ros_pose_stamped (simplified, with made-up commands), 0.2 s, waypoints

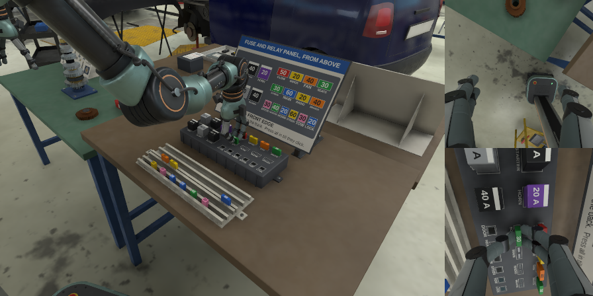R 516 -447 931, 9 -5 -99, 89 -44 10, 6, tips 0 -13 145, 12 10 147, -12 11 146. L 514 360 1084, 0 0 -100, 0 -100 0, 126, tips 0 75 145, 12 -74 147, -12 -74 147. Base. Camera -226 -625 1442, 78 23 -59, 29 -96 1
right_pose: {position: {x: 0.5159, y: -0.4473, z: 0.9308}, orientation: {x: 0.848, y: 0.527, z: 0.027, w: 0.045}}
right_gripper: {position: 0.0062}
right_thumb: {thumb_x: 0.0000, thumb_y: -0.0129, thumb_z: 0.1452}
right_index: {index_x: 0.0115, index_y: 0.0104, index_z: 0.1467}
right_middle: {middle_x: -0.0115, middle_y: 0.0106, middle_z: 0.1464}
left_pose: {position: {x: 0.5144, y: 0.3600, z: 1.0840}, orientation: {x: 1.000, y: 0.000, z: -0.001, w: 0.000}}
left_gripper: {position: 0.1261}
left_thumb: {thumb_x: 0.0000, thumb_y: 0.0751, thumb_z: 0.1454}
left_index: {index_x: 0.0115, index_y: -0.0741, index_z: 0.1465}
left_middle: {middle_x: -0.0115, middle_y: -0.0741, middle_z: 0.1465}
base: {forward: 0.0000, left: 0.0000, turn_left: 0.000}

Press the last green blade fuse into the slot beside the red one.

right_pose: {position: {x: 0.5155, y: -0.4469, z: 0.9316}, orientation: {x: 0.849, y: 0.527, z: 0.027, w: 0.045}}
right_gripper: {position: 0.0107}
right_thumb: {thumb_x: 0.0000, thumb_y: -0.0153, thumb_z: 0.1452}
right_index: {index_x: 0.0115, index_y: 0.0138, index_z: 0.1466}
right_middle: {middle_x: -0.0115, middle_y: 0.0140, middle_z: 0.1463}
left_pose: {position: {x: 0.5143, y: 0.3601, z: 1.0838}, orientation: {x: 1.000, y: 0.000, z: -0.001, w: 0.000}}
base: {forward: -0.0001, left: -0.0001, turn_left: 0.000}
